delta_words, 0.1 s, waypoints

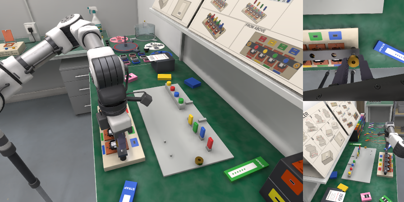R -97 406 356, 1 100 -1, 46 -1 -89, 24. Base. Camera 506, -1 59 80, 100 2 0

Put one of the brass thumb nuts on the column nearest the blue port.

R down 9 close 10 B499500500
